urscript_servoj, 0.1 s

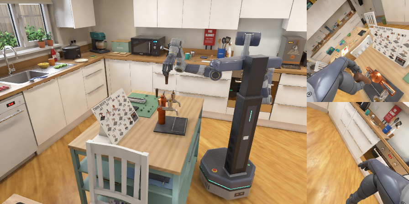R joints 95 24 -43 122 46 -105 -24, 330 -404 112, 0 0 -100, 100 0 0, 96, tips 15 -12 123, 21 106 124, 4 106 125, -13 107 122, -28 104 102. L joints 63 101 43 76 -87 -101 -4, -17 659 422, 0 0 -100, 75 -67 0, 22, tips 15 -27 125, 24 -64 126, 6 -64 125, -10 -42 56, -22 -42 51. Torso joints 545. Base. Camera -1458 1060 877, 89 -18 -42, -21 -98 0
servoj([1.6581, 0.4231, -0.7588, 2.1361, 0.8027, -1.8358, -0.4127]) # right
rq_move(0) # right
set_thumb([0.015, -0.012, 0.123]) # right
set_index([0.021, 0.106, 0.124]) # right
set_middle([0.004, 0.106, 0.125]) # right
set_ring([-0.013, 0.107, 0.122]) # right
set_little([-0.028, 0.104, 0.102]) # right
servoj([1.0936, 1.7558, 0.7443, 1.3294, -1.5171, -1.7690, -0.0626]) # left
rq_move(197) # left
set_thumb([0.015, -0.027, 0.125]) # left
set_index([0.024, -0.064, 0.126]) # left
set_middle([0.006, -0.064, 0.125]) # left
set_ring([-0.010, -0.042, 0.056]) # left
set_little([-0.022, -0.042, 0.051]) # left
set_torso([0.545])
set_base([0.000, 0.000, 0.0000])

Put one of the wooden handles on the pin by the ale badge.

servoj([1.6581, 0.4208, -0.7605, 2.1350, 0.7994, -1.8335, -0.4148]) # right
servoj([1.2282, 1.7753, 0.7790, 1.2783, -1.4884, -1.7385, -0.0730]) # left
rq_move(236) # left
set_thumb([0.016, -0.046, 0.120]) # left
set_index([0.023, -0.054, 0.123]) # left
set_middle([0.006, -0.055, 0.122]) # left
set_ring([-0.011, -0.042, 0.057]) # left
set_little([-0.021, -0.042, 0.051]) # left
set_base([0.000, 0.000, -0.0003])
